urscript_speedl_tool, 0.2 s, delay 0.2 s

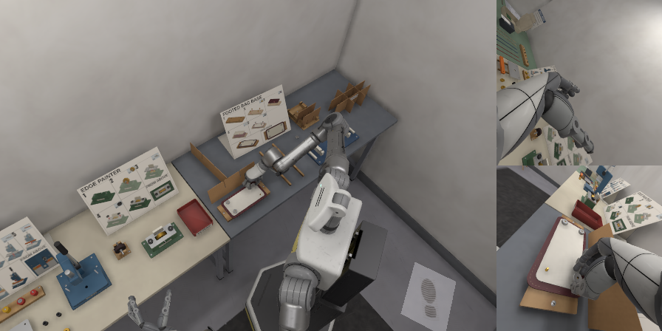R 99 1691 972, 0 100 1, -91 0 -40, 24, tips 15 30 134, 25 70 135, 6 71 135, -11 44 69. L -271 1247 280, -19 -17 97, 98 -2 19, 104, tips 9 10 133, 25 -112 135, 7 -113 135, -11 -113 131. Base. Camera 1735, 4 84 54, 100 -4 0

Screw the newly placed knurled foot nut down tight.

speedl(in_tool([-0.003, -0.004, 0.000, 0.02, -0.04, -1.31]), a=5) # right
rq_move(194) # right
set_thumb([0.000, 0.000, 0.000]) # right
set_index([0.000, 0.000, 0.000]) # right
set_middle([0.000, 0.000, 0.000]) # right
set_ring([0.000, 0.000, 0.000]) # right
speedl(in_tool([-0.001, -0.002, -0.001, 0.00, 0.00, 0.00]), a=5) # left
rq_move(0) # left
set_thumb([0.000, 0.000, 0.000]) # left
set_index([0.000, 0.000, 0.000]) # left
set_middle([0.000, 0.000, 0.000]) # left
set_ring([0.000, 0.000, 0.000]) # left
set_base([0.000, 0.000, 0.00])
